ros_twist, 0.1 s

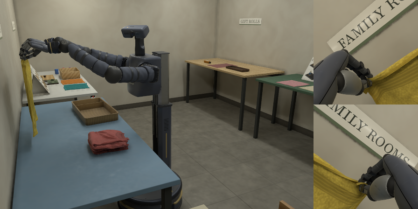R 779 -60 539, 75 8 -66, 65 6 75, 0, tips 14 38 124, 22 51 126, 3 49 126, -12 47 122, -28 48 109. L 781 176 538, 75 -7 -66, -66 7 -75, 0, tips 14 -40 124, 22 -53 126, 5 -53 126, -12 -47 122, -27 -49 109. Base. Camera 747 1815 724, -39 -87 -30, -91 42 -1

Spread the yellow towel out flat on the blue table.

right_twist: {linear: {x: 0.058, y: 0.003, z: -0.105}, angular: {x: 0.00, y: 0.00, z: 0.00}}
right_gripper: {position: 0.000}
right_thumb: {thumb_x: 0.000, thumb_y: 0.000, thumb_z: 0.000}
right_index: {index_x: 0.000, index_y: 0.000, index_z: 0.000}
right_middle: {middle_x: 0.000, middle_y: 0.000, middle_z: 0.000}
right_ring: {ring_x: 0.000, ring_y: 0.000, ring_z: 0.000}
right_little: {little_x: 0.000, little_y: 0.000, little_z: 0.000}
left_twist: {linear: {x: 0.061, y: 0.005, z: -0.106}, angular: {x: 0.00, y: 0.00, z: 0.00}}
left_gripper: {position: 0.000}
left_thumb: {thumb_x: 0.000, thumb_y: 0.000, thumb_z: 0.000}
left_index: {index_x: 0.000, index_y: 0.000, index_z: 0.000}
left_middle: {middle_x: 0.000, middle_y: 0.000, middle_z: 0.000}
left_ring: {ring_x: 0.000, ring_y: 0.000, ring_z: 0.000}
left_little: {little_x: 0.000, little_y: 0.000, little_z: 0.000}
cmd_vel: {linear: {x: 0.000, y: 0.000}, angular: {z: 0.00}}
